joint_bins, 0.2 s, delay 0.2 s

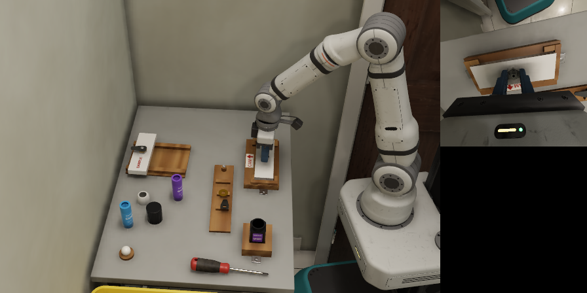R joints 34 12 129 0 39 164, 377 -210 50, 0 0 -100, 31 95 0, 23. Torso joints 382. Camera 695 1016 1262, -11 -72 -68, -99 14 0

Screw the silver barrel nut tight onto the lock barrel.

128 128 128 128 128 121 89 128
